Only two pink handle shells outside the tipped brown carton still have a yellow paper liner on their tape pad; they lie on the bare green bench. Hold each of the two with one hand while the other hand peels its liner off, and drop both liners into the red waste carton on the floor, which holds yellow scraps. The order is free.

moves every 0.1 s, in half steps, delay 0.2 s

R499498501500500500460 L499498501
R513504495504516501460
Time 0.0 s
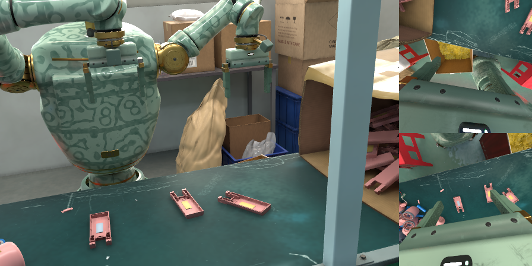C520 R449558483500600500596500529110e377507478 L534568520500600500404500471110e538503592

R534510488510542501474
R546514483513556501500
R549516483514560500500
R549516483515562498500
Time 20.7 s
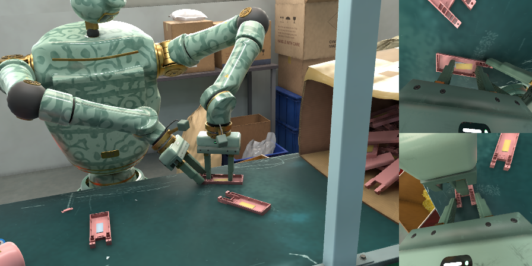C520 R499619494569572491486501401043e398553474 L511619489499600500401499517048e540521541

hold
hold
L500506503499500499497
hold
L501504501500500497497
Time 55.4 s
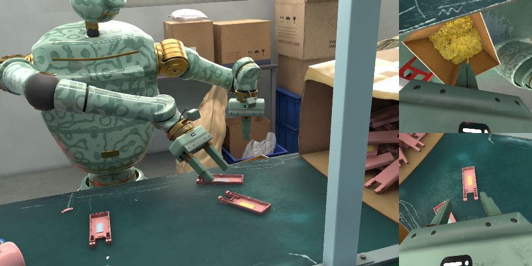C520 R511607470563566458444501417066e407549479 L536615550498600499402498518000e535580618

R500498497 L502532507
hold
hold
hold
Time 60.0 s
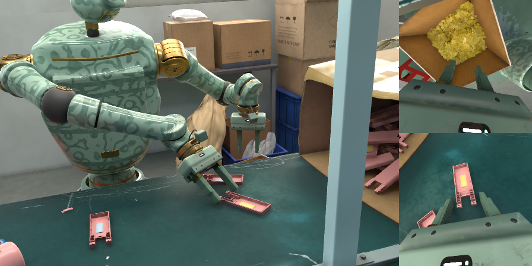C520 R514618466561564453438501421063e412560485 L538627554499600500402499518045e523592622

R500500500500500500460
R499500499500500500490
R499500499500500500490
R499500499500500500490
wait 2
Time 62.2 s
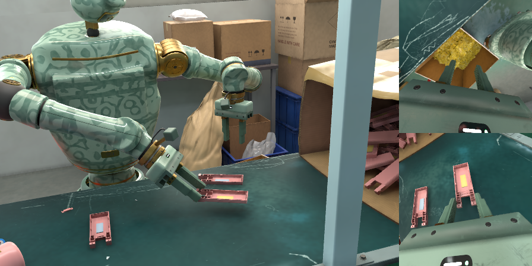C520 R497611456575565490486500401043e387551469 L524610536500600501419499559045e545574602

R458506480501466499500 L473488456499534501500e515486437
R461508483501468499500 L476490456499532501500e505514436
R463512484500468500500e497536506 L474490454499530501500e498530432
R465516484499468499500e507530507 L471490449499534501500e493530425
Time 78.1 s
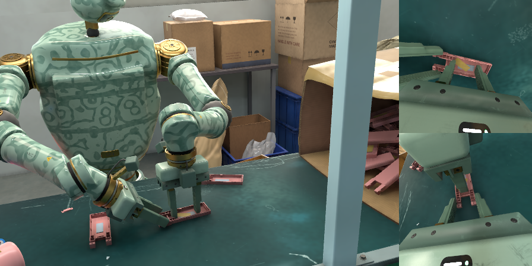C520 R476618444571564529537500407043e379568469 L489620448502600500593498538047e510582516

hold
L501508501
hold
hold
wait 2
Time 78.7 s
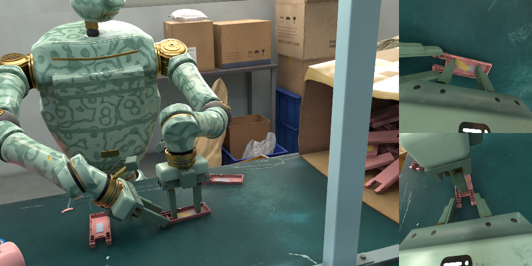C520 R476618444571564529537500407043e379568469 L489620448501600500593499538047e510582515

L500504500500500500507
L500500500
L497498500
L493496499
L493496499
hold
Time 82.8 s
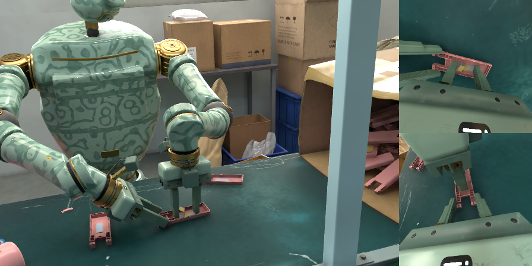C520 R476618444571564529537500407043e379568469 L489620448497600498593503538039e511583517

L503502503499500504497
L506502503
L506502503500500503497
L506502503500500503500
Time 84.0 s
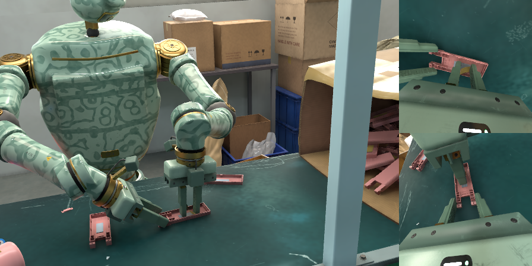C520 R476618444571564529537500407043e379568469 L491620449494600497592507538022e513584518

L494500500499502501497
hold
L493500499500500503497
hold
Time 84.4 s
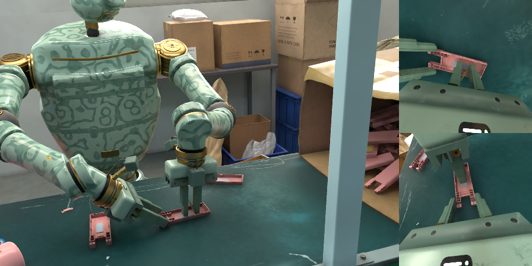C520 R476618443571564529537500407043e379568469 L492620449493600497592507538017e513584519

L492500500499500501497
hold
L493500499500502503497
hold
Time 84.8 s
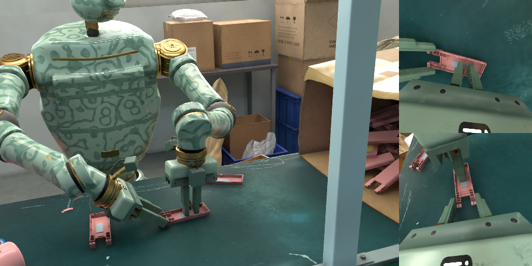C520 R476618443571564529537500407043e379568469 L492620449494600497592507538014e513584518

L490500499499500504497
hold
hold
L489500498499502501497
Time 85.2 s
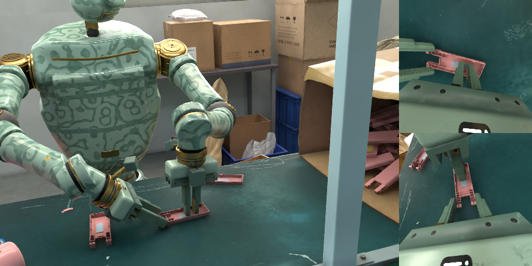C520 R476618443571564528537500407043e379568469 L492620449494600498592506538010e513584518

hold
L497502500500500503495
L503502503
L507502504499500501500
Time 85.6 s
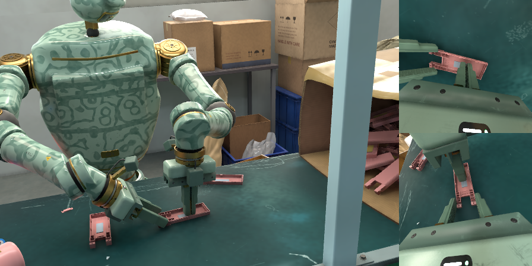C520 R476618443571564529537500407043e379568469 L491620449494600497593506537003e513583518

R501500501 L512502505
L512502505
hold
L504502501
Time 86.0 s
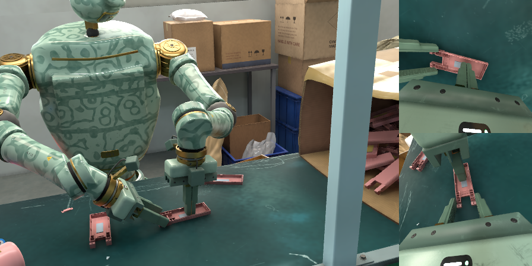C520 R476618444571564529537500407043e379568469 L492620449492600497592508537000e514584519

hold
hold
R500500500 L503500503
L503496503
L500490500
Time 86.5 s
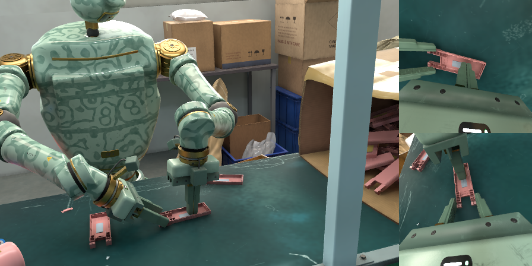C520 R477618444571564529537500407043e379568469 L492620450492600497592508537000e514584519

L499484499501500499500
L497480500503500491500
L499476501505500486500
L497472500504500490500
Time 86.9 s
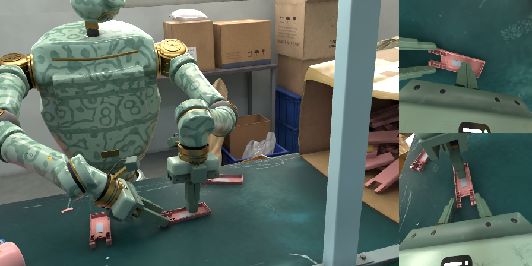C520 R477618444571564529537500407043e379568469 L493618450493600497592508537000e514583519

L497472500
L499478501
L500486500
hold
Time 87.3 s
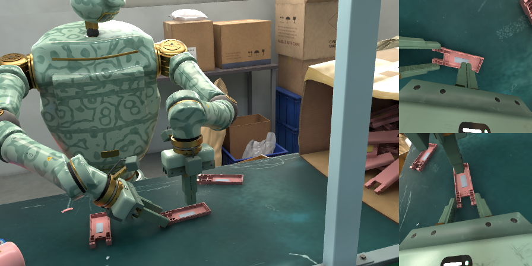C520 R477618444571564529537500407043e379568469 L492613449500600500593500538000e514578516

hold
hold
R499500501500500500523 L512474531
L528452564e576462538
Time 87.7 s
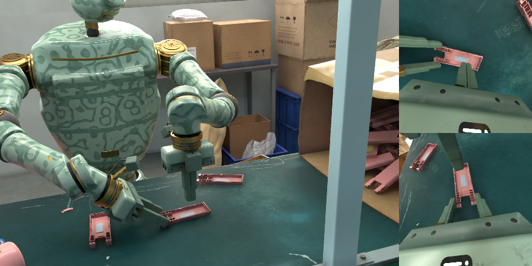C520 R477618444571564529537500407043e379568469 L492611449500600500593500538000e515576515

L540454589
R501494501 L545468607503500500500
R500478500 L548480613504500501500
R494456500 L549486614
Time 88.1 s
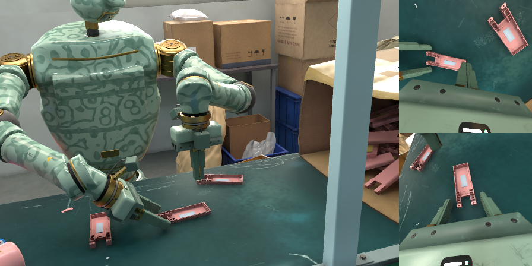C520 R476618444572564529537500407066e379568469 L499602464500600498593500538000e528571524

R477438492 L551490616
R460428484 L551494616
R450436481 L549500614
R450452483 L549504614
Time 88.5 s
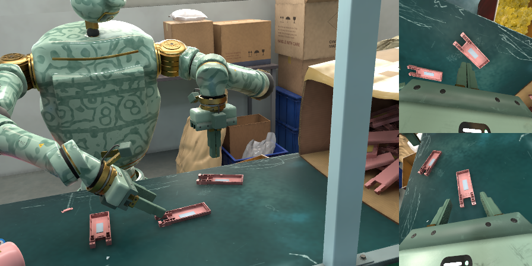C520 R473608442571564529537500407066e375564467 L509600488500600499593501538000e544567545

R469474490 L549508614
L549514614
L549520612
L549524609
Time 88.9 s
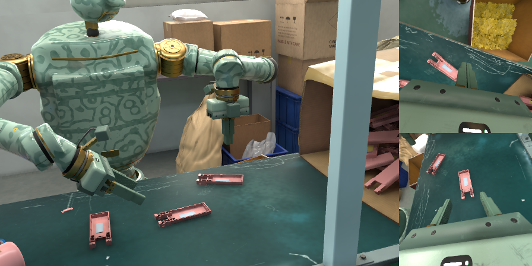C520 R465599439571564529537500407066e366558465 L520601513499600499592501538000e553561573

L546530606
L543538600500502500500
L541554593
L537568581
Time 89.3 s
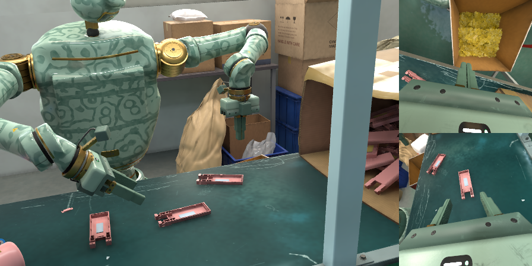C520 R465599439571564529537500407066e367558465 L531608537500600500593500538000e549536602

L525576559
R499498501 L512570534
L503540514
L500512503
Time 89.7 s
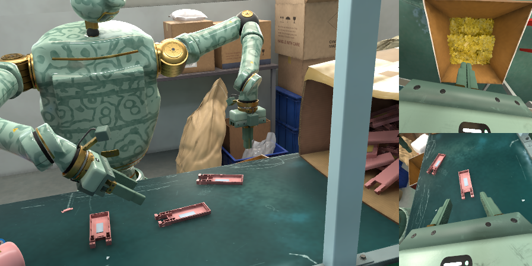C520 R465599439571564529537500407066e367558465 L538624553499600500593500537000e543526612

hold
hold
R500500500
hold
L499498501500500500540
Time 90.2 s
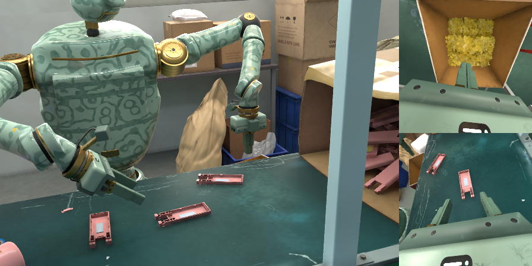C520 R465599439571564529537500407066e366558465 L538627554500600501593500537000e544528611

L499498501500500500540
L500498500499500499540
L500500500499500499515
hold
hold
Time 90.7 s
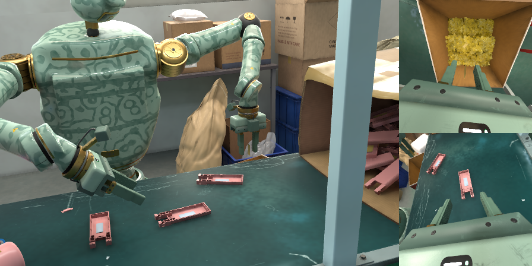C520 R465599439571564529537500407066e366558465 L538627554500600500593500537040e544528611

hold
hold
L501486501
L501462501
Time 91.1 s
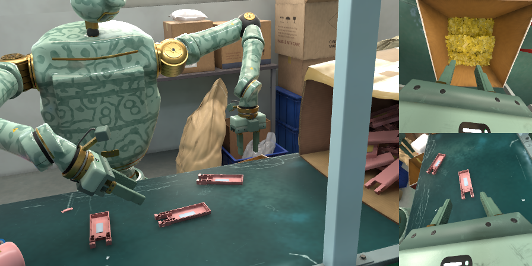C520 R465599439571564529537500407066e366558465 L538627554500600500593500537045e544528611

L499446501
L499444501
L500458500
L500480500
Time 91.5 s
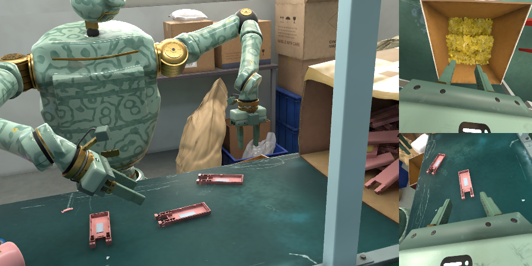C520 R465599439571564529537500407066e366558465 L538622554500600500593500538045e541523613

hold
hold
hold
hold
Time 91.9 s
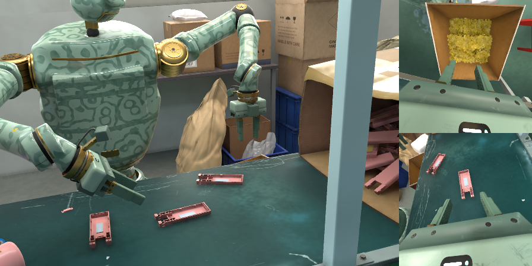C520 R465600439571564529537500407066e366558465 L538615554500600500593500537045e539520615

hold
hold
hold
hold
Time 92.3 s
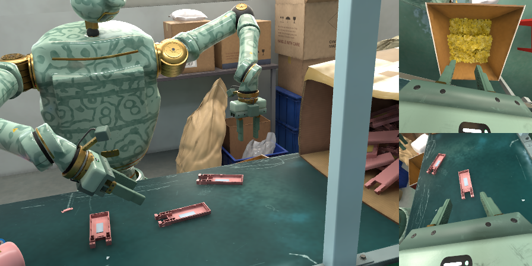C520 R465599439571564529537500407066e366558465 L538615554500600500593500537045e539520615

hold
hold
hold
hold
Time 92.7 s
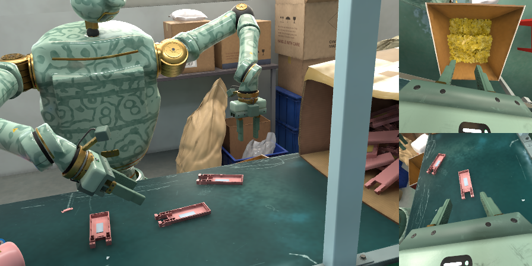C520 R465599439571564529537500407066e366558465 L538615554500600500593500537045e539520615

hold
hold
hold
hold
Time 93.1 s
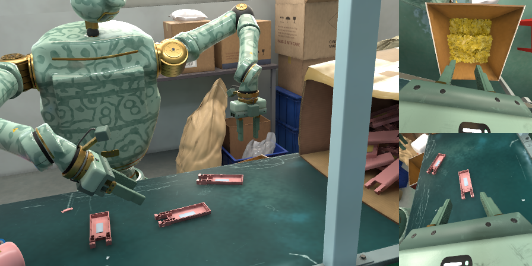C520 R465599439571564529537500407066e366558465 L538615554500600500593500537045e539520615

hold
hold
hold
hold
